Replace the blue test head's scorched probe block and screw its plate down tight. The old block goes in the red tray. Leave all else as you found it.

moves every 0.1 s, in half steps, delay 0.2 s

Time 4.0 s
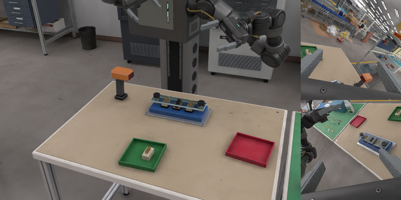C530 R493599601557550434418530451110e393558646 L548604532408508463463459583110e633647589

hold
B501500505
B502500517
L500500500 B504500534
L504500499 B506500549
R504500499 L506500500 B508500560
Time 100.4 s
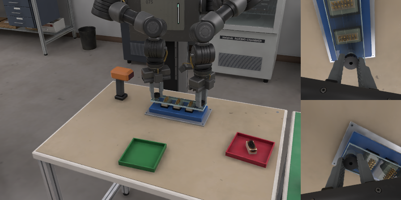C530 R497671545500600500598500520026e450582579 L541671526500600500575500566026e586571558

hold
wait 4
R500496500500500500511 L500500500500500500511
hold
hold
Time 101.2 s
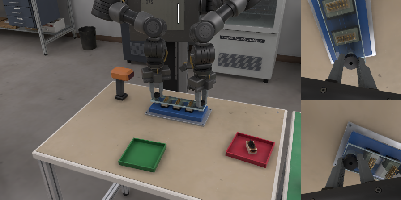C530 R497671545499600500598500519026e450582579 L541671526500600500576500565026e586571558

hold
R498500501500482500500 L499500503500482500500
R500500500500440500500 L499500503500440500500
R501500502500404500500 L500500500500402500500
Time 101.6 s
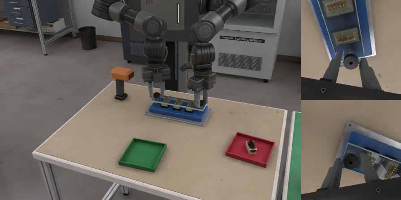C530 R497671545500600500598500520037e450582579 L541671525500600500575500566037e586572558

R501500502500386500500e509470508 L500500500500386500500
R500500500500384500500 L500500500500384500500
R500500500500384500500 L500500500500384500500
R500500500500384500500e511472509 L500498500500384500500
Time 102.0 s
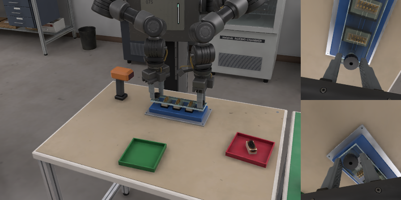C530 R497671545500600500564500577037e452577580 L541671526500600500517500598037e588576557

R500500500500384500500 L500500500500384500500
R500498500500386500500 L500500500500386500500
R499500503500384500500e501494502 L500500500500384500500e500502500
R498500501500386500500 L500500500499384498500
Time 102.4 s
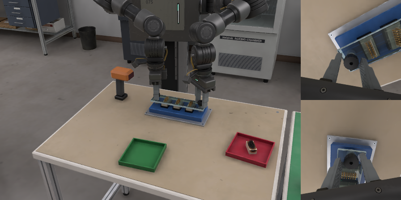C530 R497671545500600500486500599037e455571582 L541671526500600500439500579037e591581556

R498500501500384500500e497502499 L498498501499384498500e498496501
R500498500500384500500e497502499 L499500503500386500500e500498500
R502500499500384500500e497504499 L501500502500384500500e500500500
R500500500500384500500e500500500 L500500500500384500500e500498500
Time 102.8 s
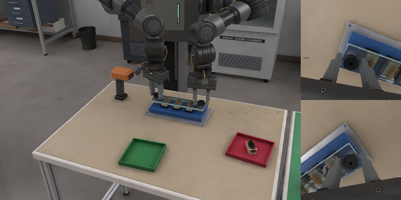C530 R497671546500600500418500557037e454571582 L541671525500600500400500508037e590581556

R500500500500384500500e501496502 L500498500500384500500
R498500501500384500500e500498500 L500498500500384500500e498498501
R501500502500386500500e500502500 L500500500500384500500
R501498502500384500500e497504499 L498500501500384500500e498498501
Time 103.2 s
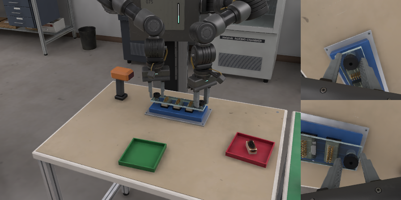C530 R497671545500600500403500477037e455571582 L541671526500600500427500432037e591581556

R500500500500384500500e497502499 L501502502502386499500e498498501
R500500500500384500500e502498499 L500498500500384500500e498498501
R500500500500384500500e503498501 L500500500500384500500e500498500
R500500500500386500500e500500500 L500500500500384500500e500500500
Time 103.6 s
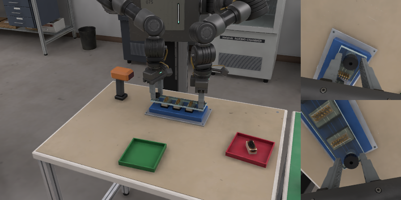C530 R497671546500600500452500412037e454571582 L541671526500600500501500400037e591581556

R500500500500384500500e500500500 L500500500500384500500e498496501
R500500500500384500500e500500500 L500498500500386500500
R498500501500384500500 L501500502500386500500
R500498500500402500500 L500500500500400500500
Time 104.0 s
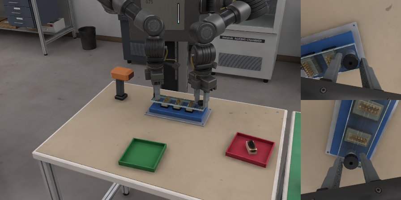C530 R497671545500600500532500405037e455571582 L541671525500600500575500434037e590581556

R500498500500446500500 L500500500500444500500
R500498500500480500500
R498500501
R500500500500500500463 L500500500500500500463
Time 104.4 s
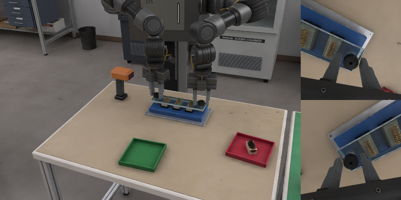C530 R497671545500600500577500437037e456569583 L541671526500600500599500484037e591584556

hold
hold
hold
hold
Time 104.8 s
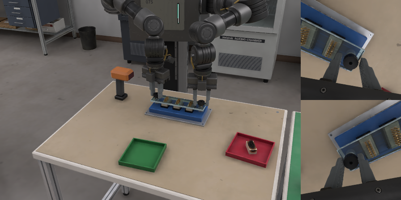C530 R497671545500600500578500437026e456569583 L541671526500600500599500484029e591584556

hold
R501500502500518500500 L501500502500518500500e496490501
R501500502500560500500 L501500502500560500500
R501500502500598500500 L501500502500598500500
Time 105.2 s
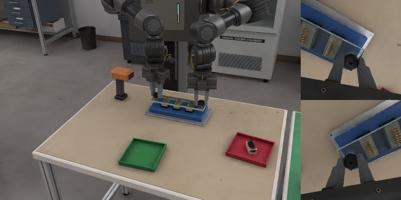C530 R497671545500600500575500434025e456569583 L541671526500600500598500480026e591583556

R501500502500614500500 L501500502500614500500
R501500502502616499500 L501500502500616500500e489476504
R500500500502616499500 L503500501500616500500
R500500500502616499500 L502500499500616500500
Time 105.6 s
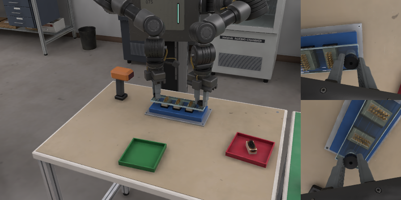C530 R497671545500600500509500400025e453574581 L541671526500600500558500418026e590579556

R500500500502616499500 L502500499500616500500e489474506
R500500500500616500500 L502500499500616500500
R500500500500616500500e492514496 L502500499500614500500e494490502
R500500500500616500500e496506499 L502500499500616500500
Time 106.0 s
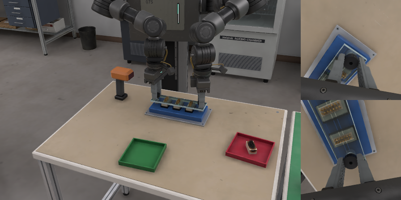C530 R497671545500600500433500426025e450580579 L541671526500600500479500402026e588574557

R500500500500616500500e496500501 L502500499500616500500e500502500
R500500500499616498500e498496501 L502500499500616500500
R500500500500616500500 L502500499500616500500e504504499
R500500500500614500500e498498501 L502500499498616501500
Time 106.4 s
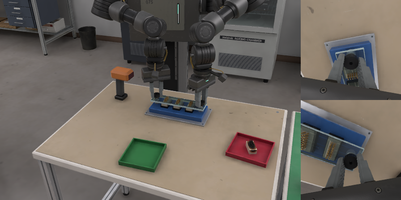C530 R497671545500600500400500501025e450581579 L541671526500600501413500450026e587574558

R500500500499616498500e496498501 L501500497498616501500e504504499
R500500500500616500500e498498501 L501500497498616501500
R500500500500616500500e498500501 L499500498500616500500e502500499
R500500500500616500500e496504499 L499500498500616500500
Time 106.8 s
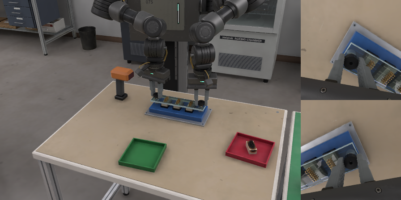C530 R497671545500600500433500574025e450581579 L541671526500600500405500531026e587574558

R500500500500614500500e498498501 L499500498501614502500e504502501
R500500500500616500500e498500501 L499500498501616502500
R500500500500614500500e498498501 L500500500501616502500e504504499
R500500500500614500500e500500500 L500500500501616502500
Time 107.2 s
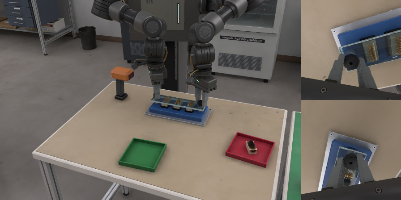C530 R497671545500600500510500599025e450581579 L542671526500600500459500591026e587573558

R500500500500616500500e498500501 L500500500501616502500e504504499
R500500500500616500500e500498500 L500500500500616500500e502504499
R500500500500616500500 L500500500500616500500
R498500501500598500500e497514497 L500500500500598500500
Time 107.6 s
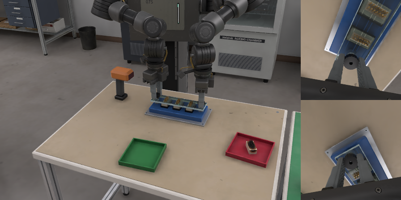C530 R497671545500600500580500560025e450581579 L541671526500600500539500592026e587574558

R498500501500556500500 L500500500500556500500
R500500500500520500500 L500500500500520500500
hold
hold
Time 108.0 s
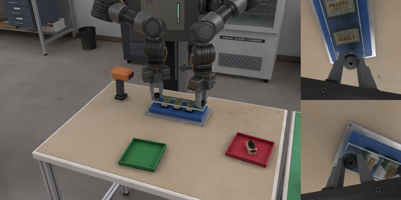C530 R497671545500600500598500519025e449583578 L541671526500600500575500566026e586572558

hold
hold
hold
R500502500
hold
hold
R500500500
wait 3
R500500500500500500511 L500500500500502500510
hold
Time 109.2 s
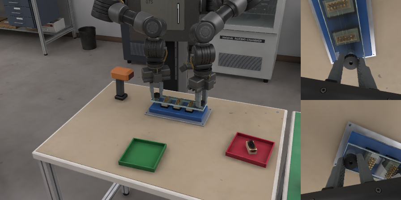C530 R497671545500600500598500518025e449583578 L541671526500600500575500566026e586572558

hold
hold
R500500500500490500500 L501498502500492500500
R500500500500458500500 L499498503500456500500
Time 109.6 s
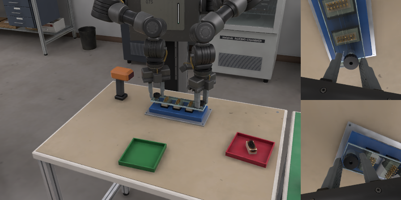C530 R497671545500600500598500518036e449583578 L541671525500600500576500565036e586572558

R501500502500426500500 L498500501500420500500
R501500502500410500500 L500500500500402500500
R500500500500406500500e508476506 L502500499500400500500
R500500500500406500500 L500500500500400500500
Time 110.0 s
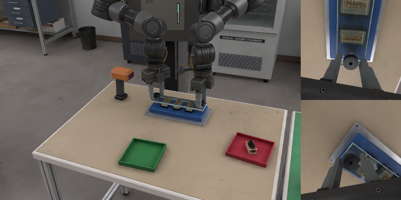C530 R497671545500600500581500559036e450581579 L541671526500600500538500593036e588575557

R501500502500406500500 L500500500500398500500
R498500501500406500500e509474508 L500500500500400500500
R500500500499406498500 L500500500500400500500
R500498500500406500500 L500500500500400500500
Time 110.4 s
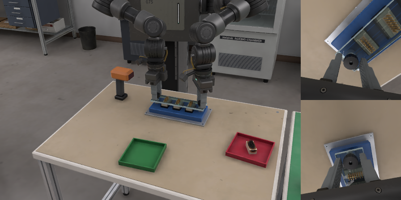C530 R497671545500600500526500597036e452576580 L541671526500600500467500594036e590579556

R500498500498416501500 L500500500499410498500
R500500500500448500500 L500500500499442498500
R498500501500480500500 L498500501500478500500
hold
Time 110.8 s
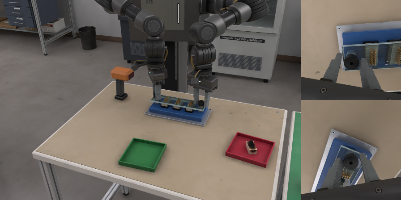C530 R497671545500600500471500596036e454572581 L542671526500600500419500559036e591583556

R500498500500500500464 L500500500500500500464
hold
hold
hold
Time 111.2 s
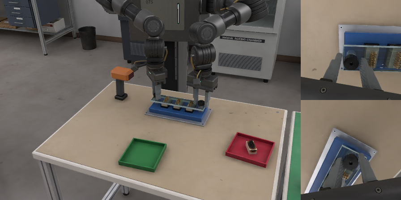C530 R497671545500600500469500595026e454572581 L541671526500600500418500558026e591583556

R500500500500506500500 L500498500500508500500e496490501
R500500500500526500500 L500498500500540500500
R500500500500546500500e495506497 L500498500500570500500
R500500500500552500500 L501498502500574500500
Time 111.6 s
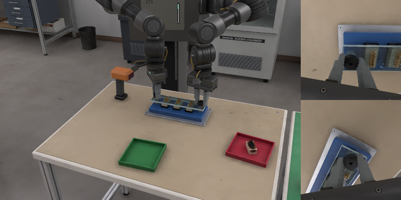C530 R497671545500600500476500597026e454573581 L541671526500600500425500566025e590582556

R500500500500552500500 L503498501500562500500
R500500500500552500500 L503498501500554500500
R500500500500548500500 L502498499500550500500
R500500500500538500500 L502498499500540500500
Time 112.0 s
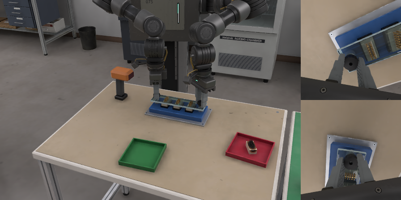C530 R497671545500600500512500599025e453575580 L541671526500600500460500592025e590579556

R500500500500526500500 L502498499500528500500
R500500500500522500500 L502498499500522500500
R500500500500496500500 L500500500500496500500
hold
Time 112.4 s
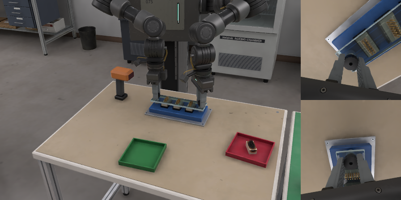C530 R497671545500600500530500595025e452576580 L541671526500600500478500597025e589578556

hold
hold
hold
R500500500500512500500 L500500500500512500500
R500500500500528500500 L500500500500528500500
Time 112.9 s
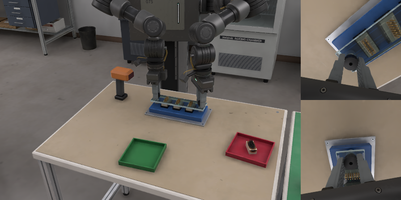C530 R497671545500600500527500596025e452576580 L541671526500600500475500597025e589579556

R500500500500540500500 L500500500500540500500
R500500500500540500500 L502500499500542500500
R500500500500528500500 L502500499500530500500
R500500500500516500500 L502500499500518500500
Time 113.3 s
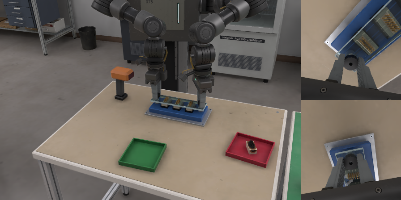C530 R497671545500600500545500589025e451578579 L541671526500600500493500600025e589578557

hold
hold
R500500500500506500516 L500500500500508500516
hold
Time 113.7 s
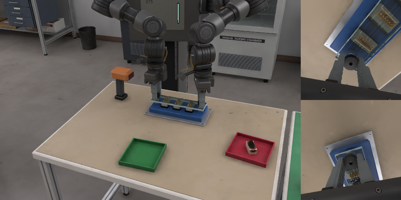C530 R497671545500600500549500587025e451578579 L541671526500600500498500600025e589578557

hold
hold
hold
hold
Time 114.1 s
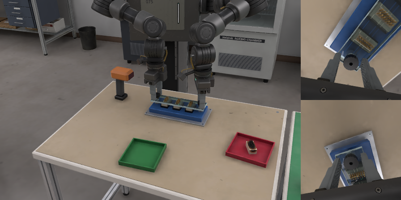C530 R497671545500600500551500586041e451579579 L541671526500600500500500600041e589578557

R500496500 L500496500
R500480500 L500482500
R500464500500498500540 L502466499501500502540
R501456502500486500540 L511456494499496511540
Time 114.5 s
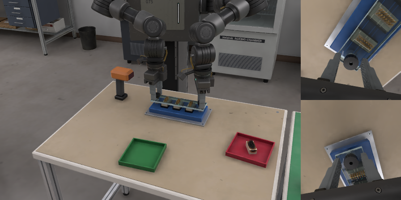C530 R497670545500600500551500586041e451578580 L541670526500600500501500600041e589577557

R501458502500474500540e504462511 L522454489498494520540
R503466501500466500540e504464511 L532458483498492528530
R502472499500462500532e506470511 L536464482500492534500
R500476500500462500500 L536466480498490534500
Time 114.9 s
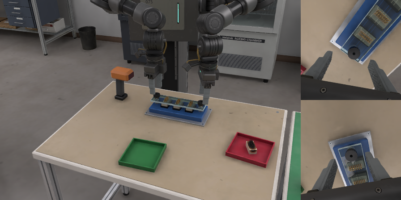C530 R497661545500600500537500593073e451570582 L545661523488599499497501600089e601574560

R500476500500464500500 L536466480498492534500
R498474501500464500500 L532466481498492532500
R500474500500464500500 L531470484498492528500
R500476500500464500500 L523478486499494521500
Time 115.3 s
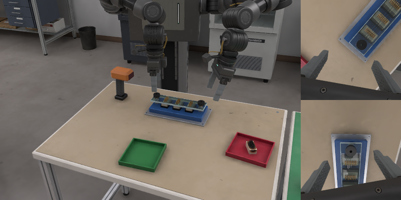C530 R497656545500600500511500599090e452566584 L552654519464593497491500600090e619577567

R500480500500468500500 L516486491500496515500
R498484501500474500500 L507492496501498508500
R498488501500482500500
hold
